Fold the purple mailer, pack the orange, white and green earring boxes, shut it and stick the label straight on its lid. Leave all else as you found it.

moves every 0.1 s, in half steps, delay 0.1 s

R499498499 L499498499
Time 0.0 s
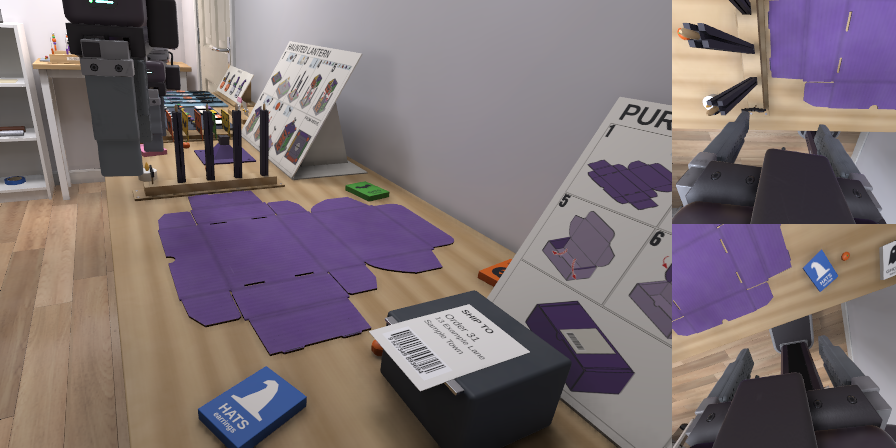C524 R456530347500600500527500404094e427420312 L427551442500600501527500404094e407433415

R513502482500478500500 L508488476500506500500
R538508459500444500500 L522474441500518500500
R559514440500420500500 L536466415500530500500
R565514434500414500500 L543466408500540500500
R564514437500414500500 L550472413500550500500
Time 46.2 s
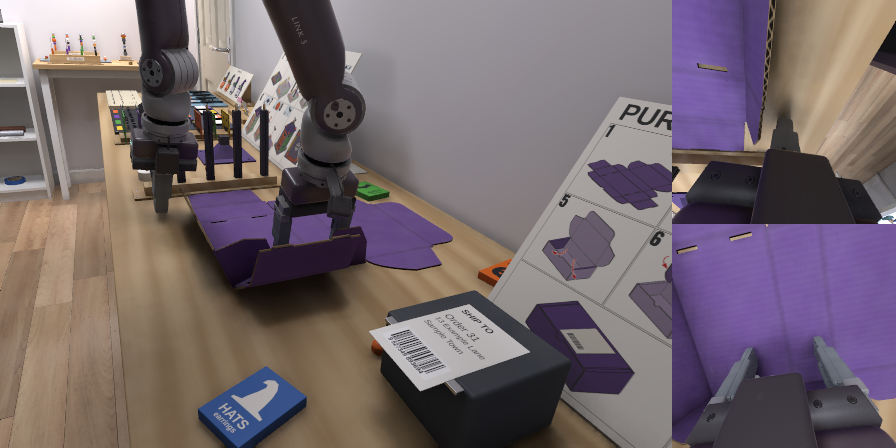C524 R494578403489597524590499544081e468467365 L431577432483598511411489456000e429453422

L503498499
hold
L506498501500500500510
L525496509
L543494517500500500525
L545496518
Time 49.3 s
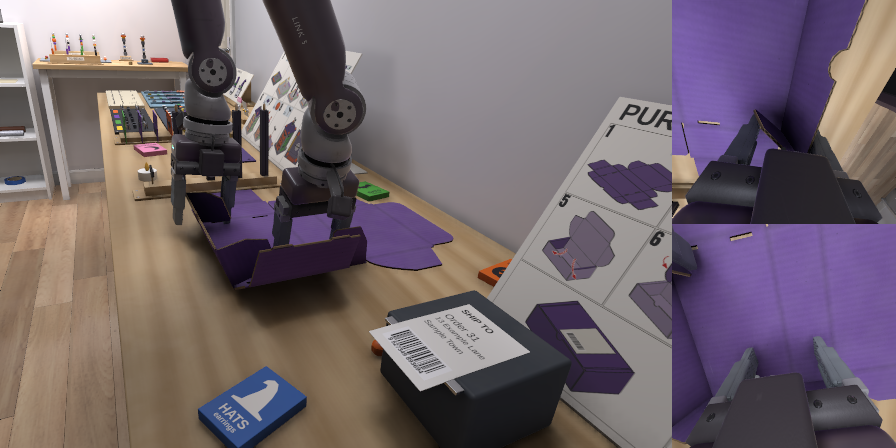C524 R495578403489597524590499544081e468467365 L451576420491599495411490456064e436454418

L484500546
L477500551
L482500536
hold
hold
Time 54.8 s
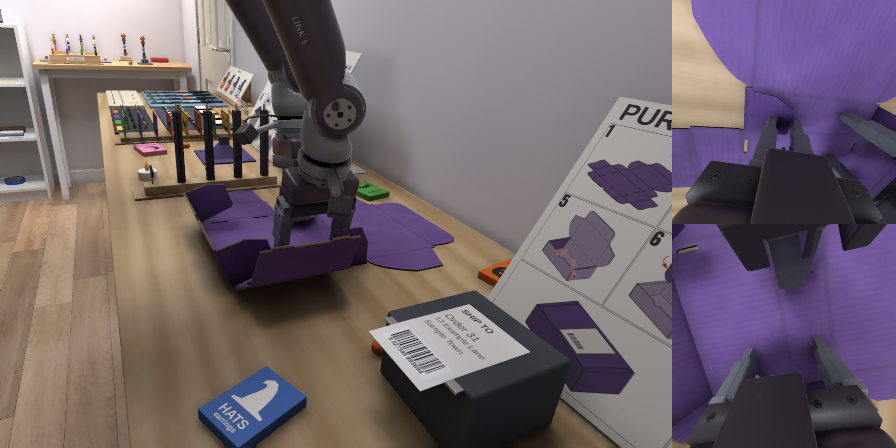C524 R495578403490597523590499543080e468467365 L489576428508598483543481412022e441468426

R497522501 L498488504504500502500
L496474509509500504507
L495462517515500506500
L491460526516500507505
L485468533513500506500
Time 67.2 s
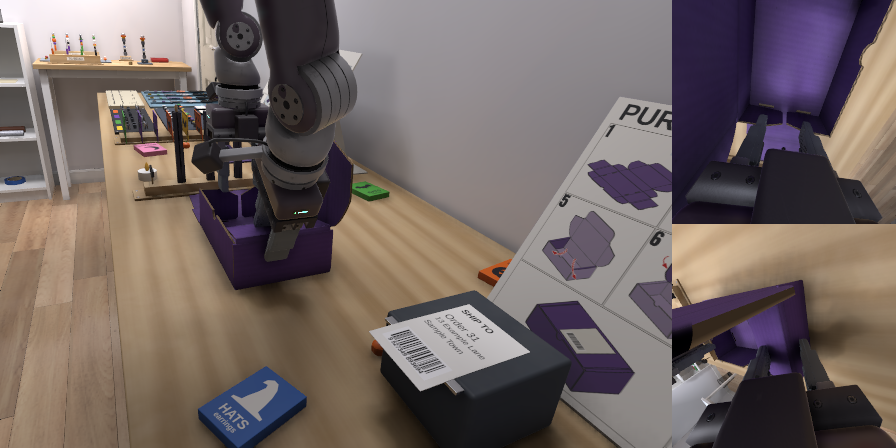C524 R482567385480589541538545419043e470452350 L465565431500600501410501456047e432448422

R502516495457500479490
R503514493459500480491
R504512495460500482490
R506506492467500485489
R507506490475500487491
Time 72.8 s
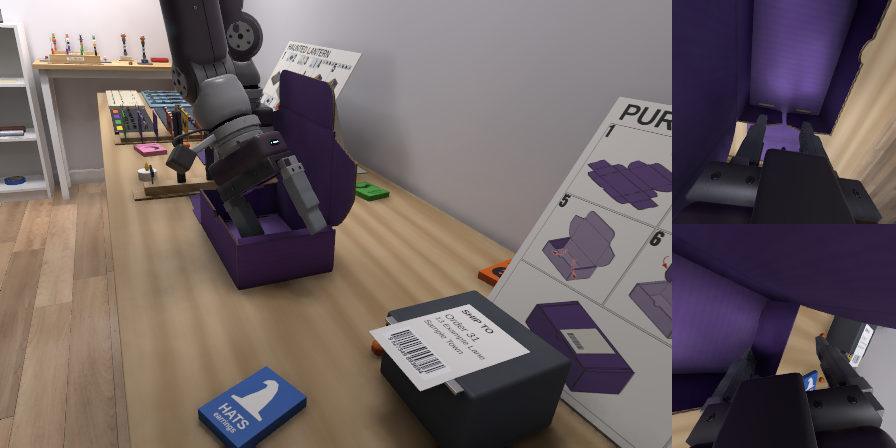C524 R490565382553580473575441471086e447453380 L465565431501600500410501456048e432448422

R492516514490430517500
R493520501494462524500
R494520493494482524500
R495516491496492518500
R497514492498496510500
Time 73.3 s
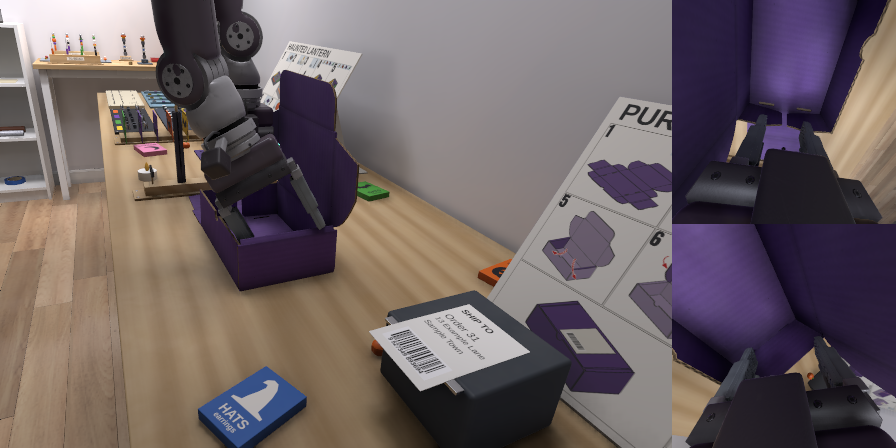C524 R489568387549587496586452518082e450451376 L465565431501600500410501456048e431448422

R497514492
hold
hold
R498510490497490512500
R499506488495482515500
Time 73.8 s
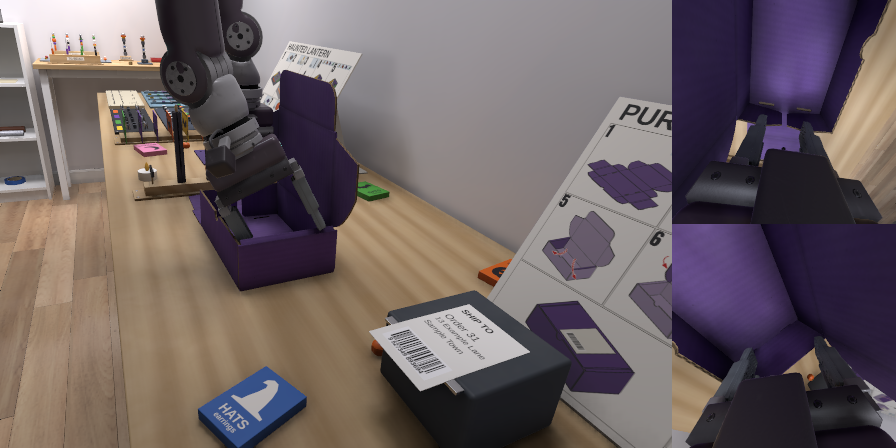C524 R489568387548588496586454519083e450450376 L465565431501600500410501456048e432448422

R499506488496484514500
R500508489497490507500
R499512488498494505500
R497520488
R496528485
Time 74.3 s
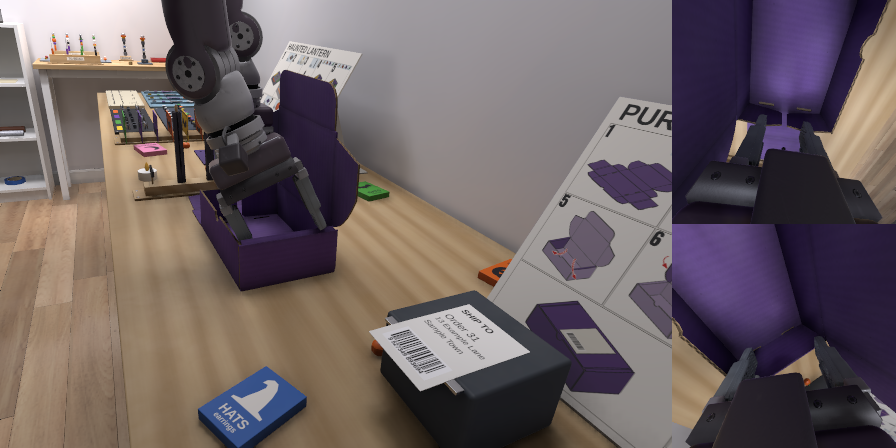C524 R489567386543590500586458528083e452449373 L465565431501600500410501456048e431448422

R494536484
R493542482
R494546480
R492546479
R504502500499500502500 L504502500500500500500
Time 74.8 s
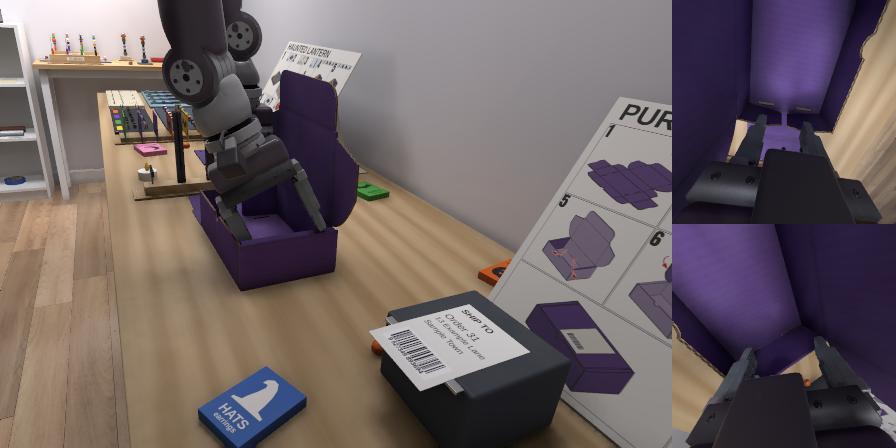C524 R489568386545589501585456528083e452450373 L465565431501600500410501456049e432448422

hold
hold
L497504497
hold
R494504489498502505500 L493508497499500502500
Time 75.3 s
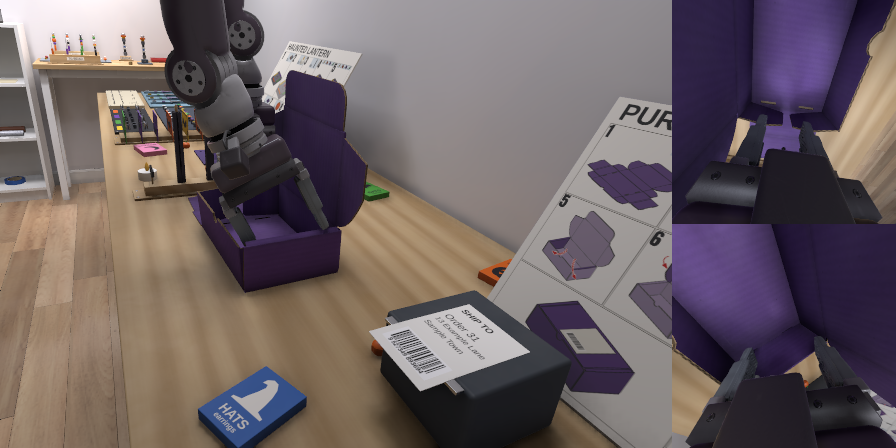C524 R490568387546589501585456528083e451449373 L466565431501600500410501456048e431447422

R491508481496506509500 L486518496500500504500
R490512478495506511500 L485522495
L485522495
hold
R495512487
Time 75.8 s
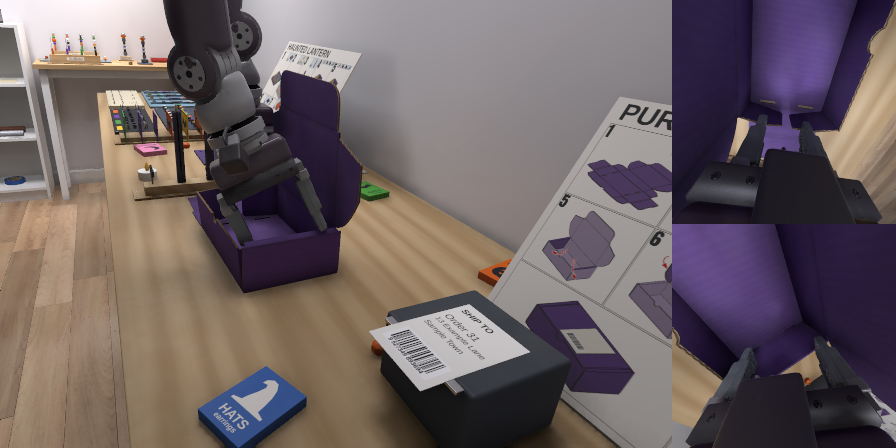C524 R489567386543590499587459528084e452449373 L465565431501600500410501456047e431448422

R495512487498504505500
hold
hold
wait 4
L491520490498496505500
L494520484498492505500
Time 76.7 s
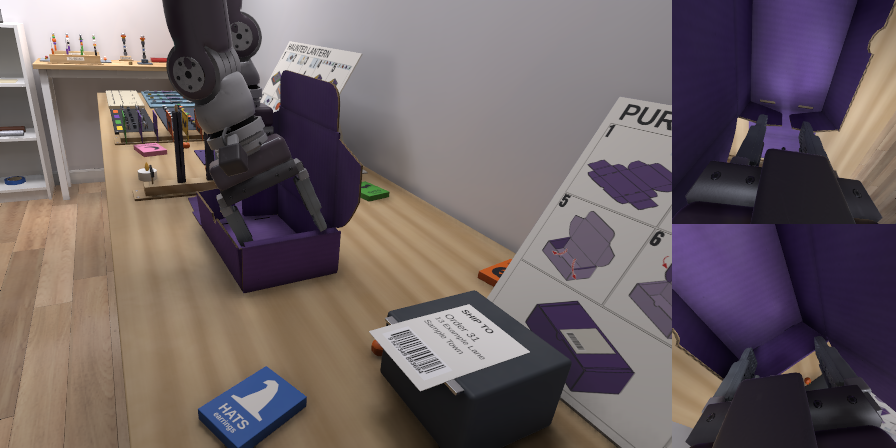C524 R489567386543590499587459528084e452449373 L465565431501600501410501456047e431448422

L496520485
hold
R499504488498500505500
R502496490
R508496491500504504500
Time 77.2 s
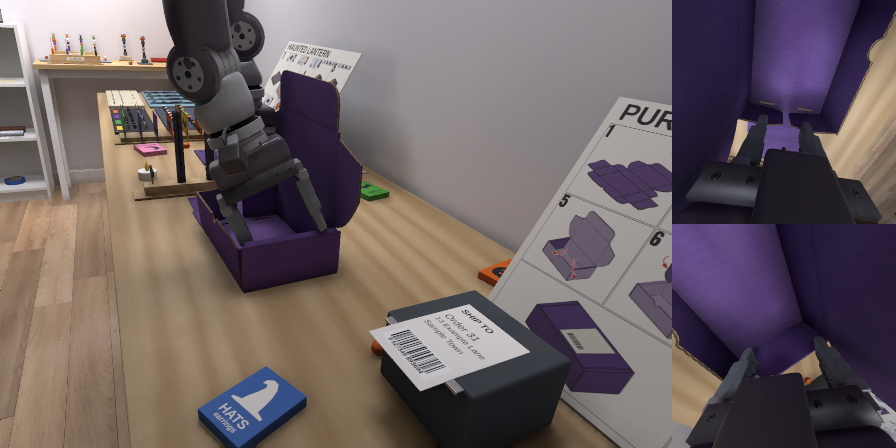C524 R489567386543590499587459528084e452449373 L466565430500600500412500453046e432448421

R513500490501508503500
R510508491
R505516493
R503518493497502501500
hold
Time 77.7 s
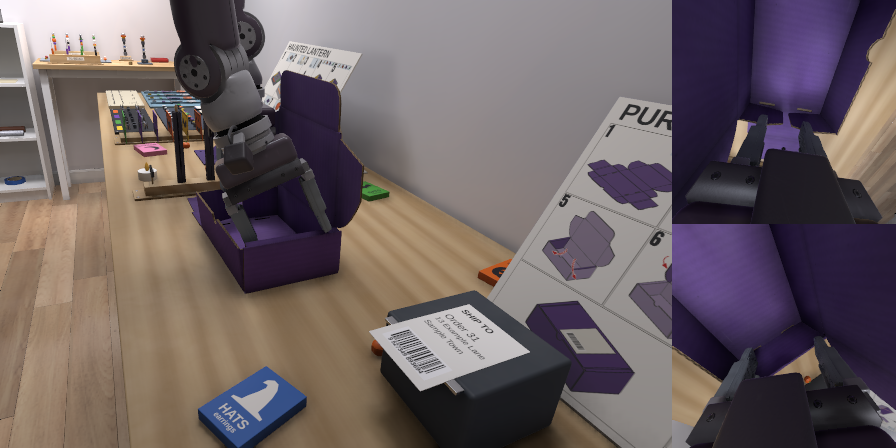C524 R490567385542591498588460525083e453449372 L466565429500600500412500453046e432448421

hold
R502506495 L491522496507498490497
R502498495499504506500 L493522495512498477500
R508496497500504504500 L491520492510500482500
R511498500499504502500 L489518491502500495503
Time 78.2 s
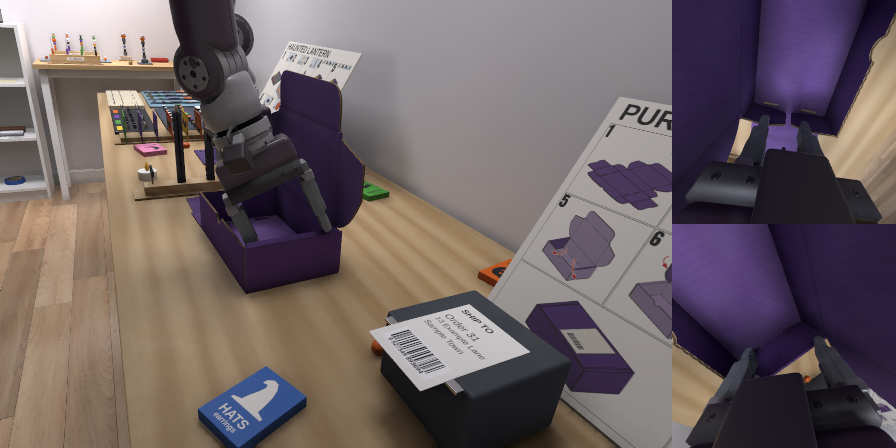C524 R490567385543590497588459525082e453448373 L466565430506600504412507452041e430447420

R508500501
R503502499
R502510496499496502500 L488520497
R501518494499494502500
R501518494499494502500
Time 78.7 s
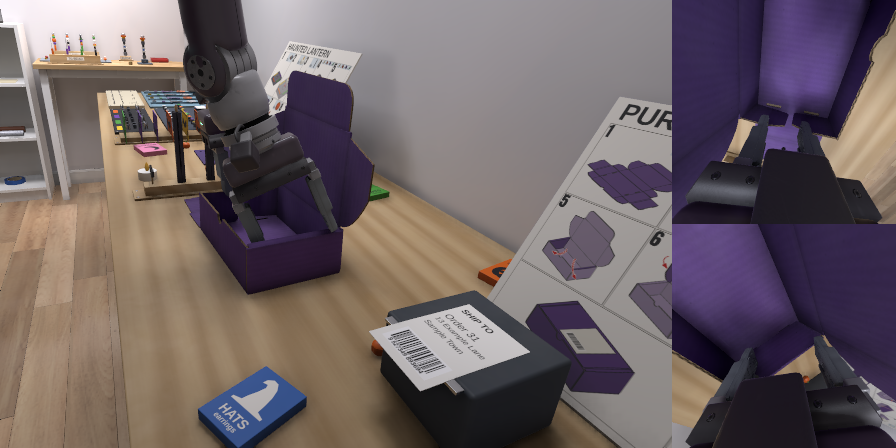C524 R492567385542591496588460524082e454449373 L466565429512599506413514453043e430446419

hold
hold
hold
hold
R498514490499496508500
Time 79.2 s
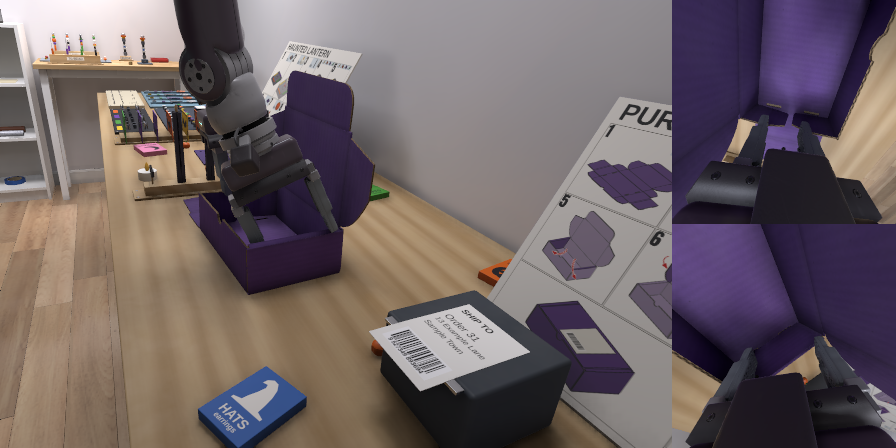C524 R492567385544590498587458526083e454449372 L466565429512599506413514453043e430446419

R495512487498492510500
R496510485496492509500
R496512485494492508500
R494516484
R493524482
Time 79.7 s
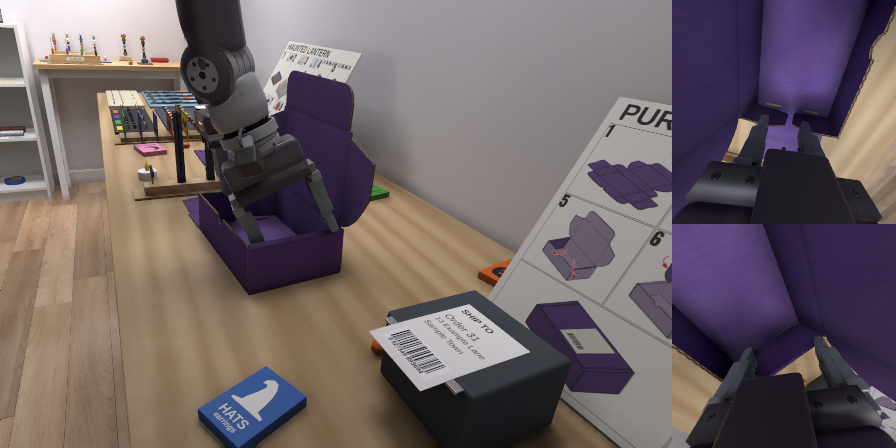C524 R492567385542591501587459528083e454449371 L466565429512599506413514452043e430446419

R492532479
R491540476
R492544474
R491548472
R491548472
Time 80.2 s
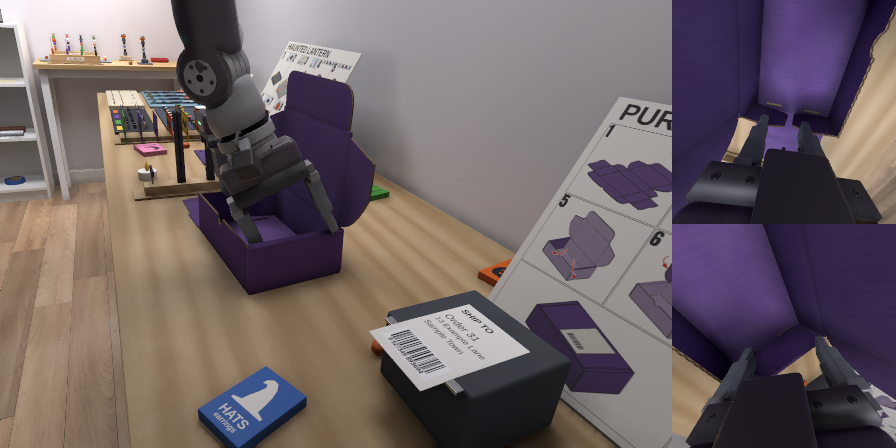C524 R492568385544590501586457528085e455450371 L466565429513599506413514452043e430446419

R491548472
R505502498499500502500 L505502498500500500500
hold
R506504496498500504500
R496504494498500504503
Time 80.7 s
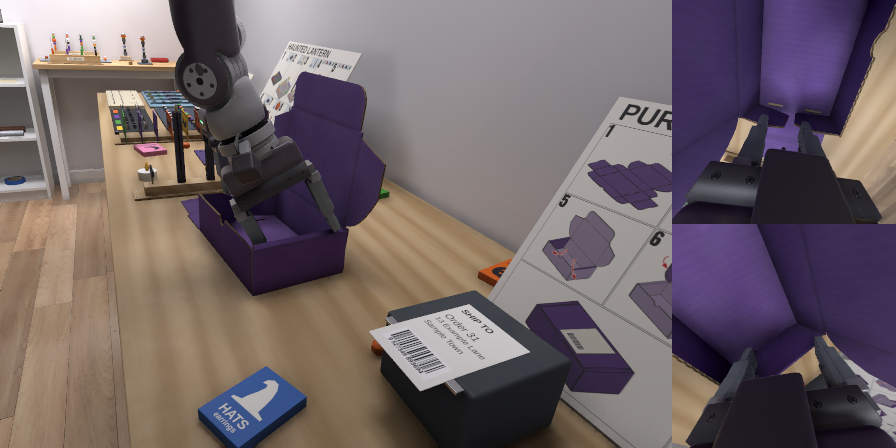C524 R494568385547588503585455527083e453450371 L467565429512599506413514452044e430446419

R496504494498500504500
R494506493496500505496 L496508500
R489510491491502511500 L491516500501500503500
R485514489489504515500 L488522501500500504500
R487514490 L489522500
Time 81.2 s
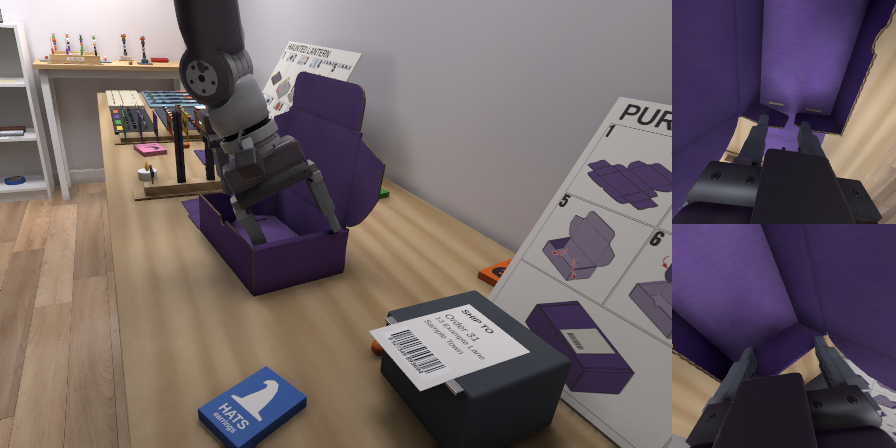C524 R493567385544590499586458528084e454450371 L466565429513599507413515453043e430446419

hold
L492520499
hold
hold
hold
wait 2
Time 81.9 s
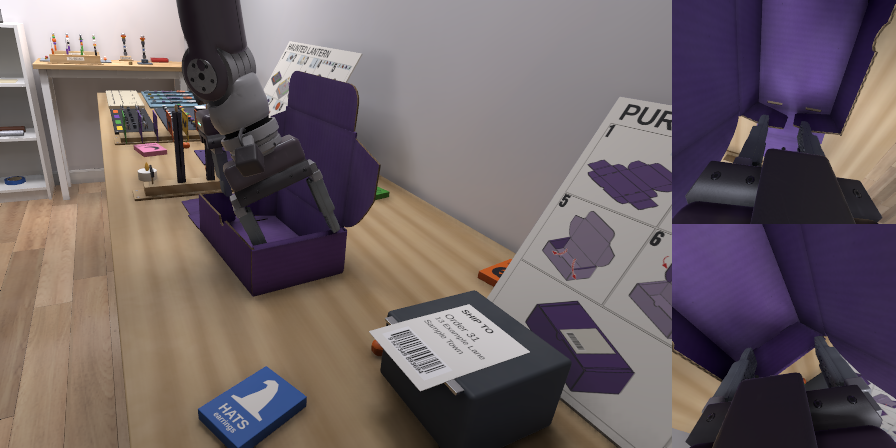C524 R493567385543590498587459528084e454449372 L466565429513599507413515453043e430446419

hold
R491500492497502521500
R492484494498502534486
R493480501500494535500
R494484504502486529500
R495484502502482525500
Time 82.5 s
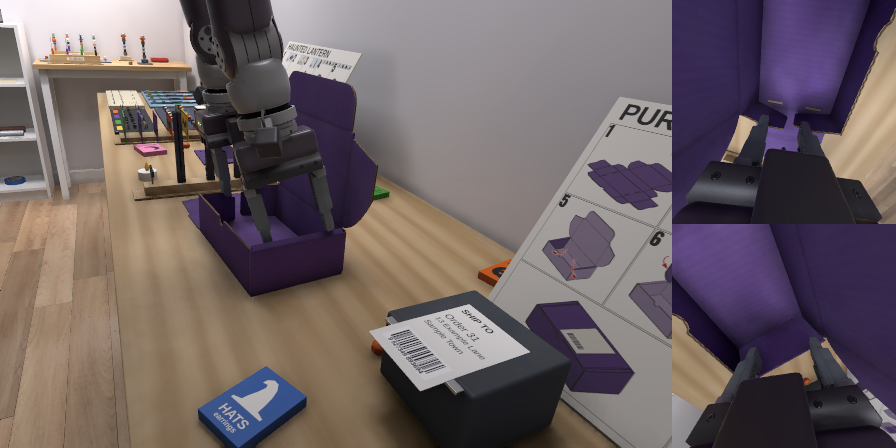C524 R492565385528596497592474529070e457445369 L466565429513599507413514453043e430446419

R495484502503482523500
R490490509504480526490
R479506523512476532500
R470522537519472537500
R476546531524480530500
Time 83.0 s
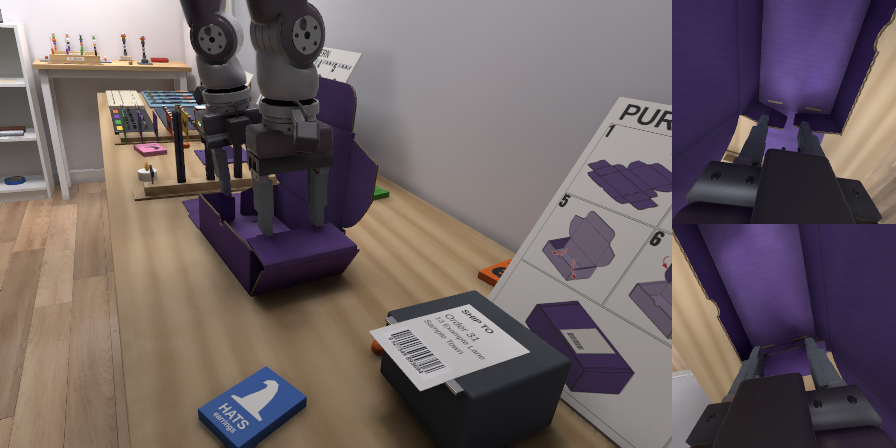C524 R488563388501600505588497547060e461444365 L466565429513599507413514453043e430446419

R482570516523490521500
R488586501516498514500
R504502502500500500500 L504500502500500500500
hold
hold
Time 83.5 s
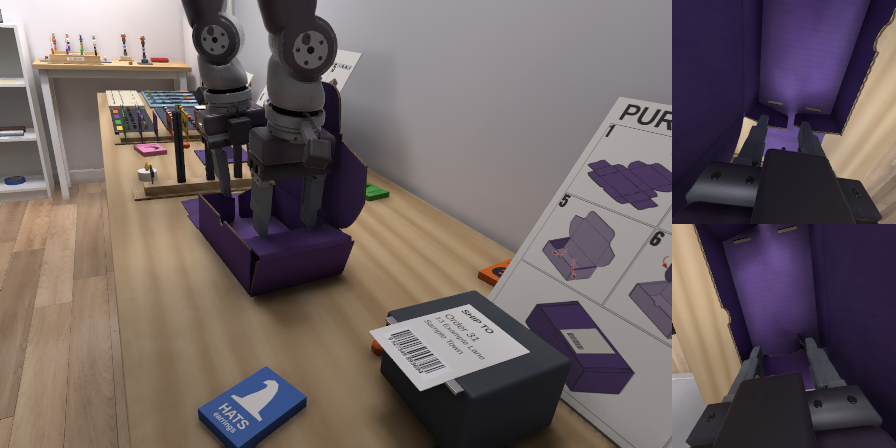C524 R487564391493599512586499552060e464447364 L466565429512599506413514453045e430446419

hold
hold
L500504496
L503504493
L504506491
R498496499500500500491 L502508490
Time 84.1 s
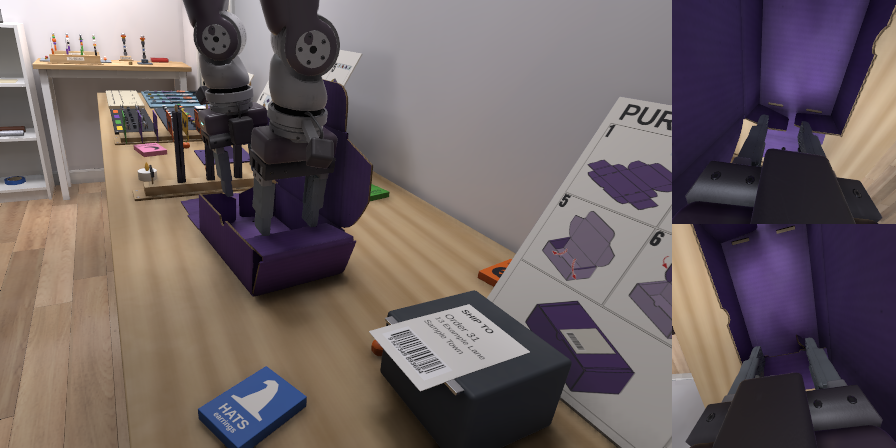C524 R487564391493599512586500552059e464447364 L467565429512599507413514453044e430446418

R499462497499502502500 L499514493500494500500
R501426492499510502462 L495518498500488500500
R506420476498536505500
R511436461494564508500 L495518498
R514456454493580510500
